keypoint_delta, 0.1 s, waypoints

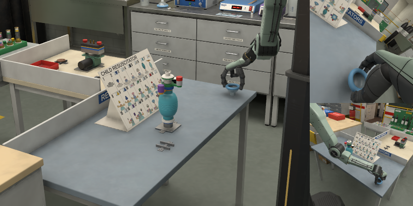R 398 941 2451, 0 100 0, -81 0 58, 71, tips 19 10 149, 31 101 150, 8 101 150, -13 49 73. Base. Camera 994, -1 39 92, 100 2 0

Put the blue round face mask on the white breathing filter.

R500500499488500510512499493t501516499i499491500m500493499r500500499 B500500500
